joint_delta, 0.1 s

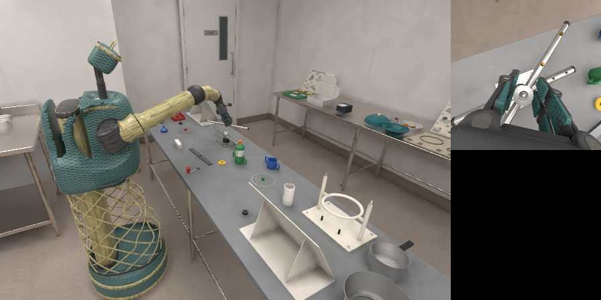R joints 109 -12 58 59 100 74 99, 891 257 174, 37 -22 -90, -51 -86 0, 35. Torso joints 640. Base. Camera 177 -1561 930, 32 83 -46, 94 -35 1

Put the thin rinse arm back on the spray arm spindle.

R499501499504498498504492 B500500500
